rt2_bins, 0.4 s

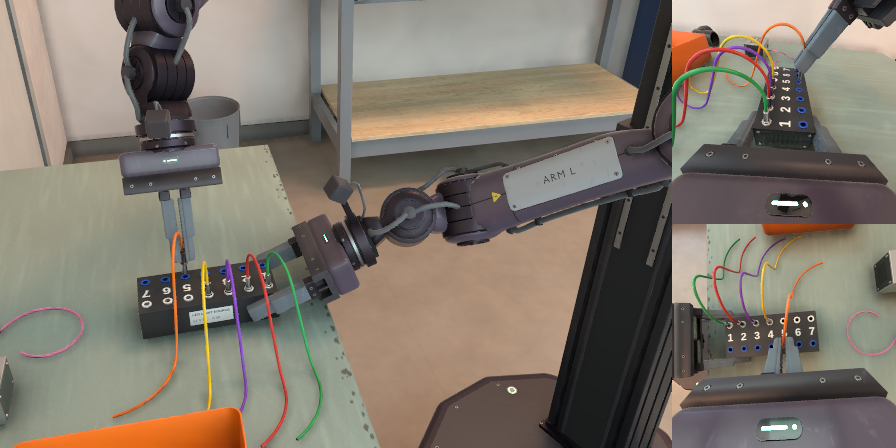R 600 -193 78, 16 45 -88, 94 -34 0, 4. L 535 -145 22, 88 -32 -35, -34 -94 0, 70. Base. Camera 847 471 550, -49 -69 -53, -82 57 1

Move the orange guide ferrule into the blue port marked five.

0 128 128 126 128 128 128 255 128 128 128 128 128 128 128 128 128 128
